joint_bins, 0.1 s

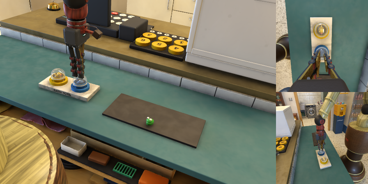R joints -16 23 35 88 0 34 -80, 583 155 91, 2 0 -100, 100 10 2, 14. Torso joints 243. Camera -111 -365 568, 78 31 -55, 42 -91 8

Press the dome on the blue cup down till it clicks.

128 124 127 130 129 131 127 26 128
